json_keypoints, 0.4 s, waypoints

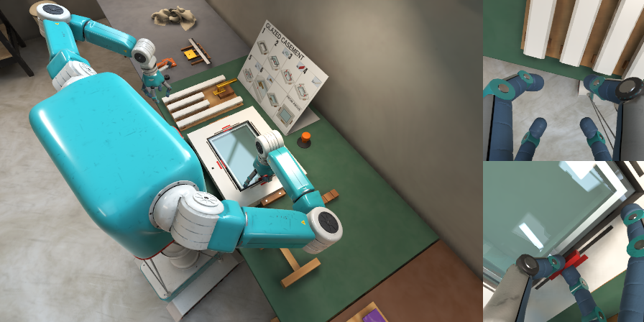R 363 -179 62, 0 2 -100, -22 -98 -2, 0, tips 0 -7 122, 76 0 121, 0 7 122, -76 0 122. L 293 388 105, 1 -1 -100, 75 -66 1, 58, tips 0 36 123, 35 0 123, 0 -36 123, -35 0 123. Base. Camera -37 -491 967, 36 39 -85, 74 -67 1
{"right": {"points": [363.2, -181.9, 181.9, 365.7, -169.3, 62.2, 361.3, -188.9, 61.7], "thumb": [0.0, -6.9, 122.1], "index": [75.6, 0.0, 121.3], "middle": [0.0, 6.6, 122.0], "ring": [-76.4, 0.0, 121.6]}, "left": {"points": [292.5, 388.7, 224.8, 322.5, 362.0, 105.2, 264.2, 413.8, 104.4], "thumb": [0.0, 35.7, 123.0], "index": [35.1, 0.0, 123.3], "middle": [0.0, -35.7, 123.4], "ring": [-35.2, 0.0, 123.4]}, "base": [0.0, 0.0, 0.000]}

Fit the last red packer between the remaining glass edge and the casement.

{"right": {"points": [362.2, -185.5, 173.9, 365.7, -169.9, 54.5, 361.7, -189.5, 53.5], "thumb": [0.0, 2.6, 116.0], "index": [75.3, 0.0, 121.5], "middle": [0.0, -7.7, 113.0], "ring": [-76.3, 0.0, 121.7]}, "left": {"points": [292.3, 388.4, 224.9, 322.3, 361.8, 105.3, 264.1, 413.6, 104.6], "thumb": [0.0, 35.4, 123.7], "index": [35.4, 0.0, 123.3], "middle": [0.0, -35.2, 123.5], "ring": [-35.6, 0.0, 123.5]}, "base": [0.1, 0.0, 0.000]}
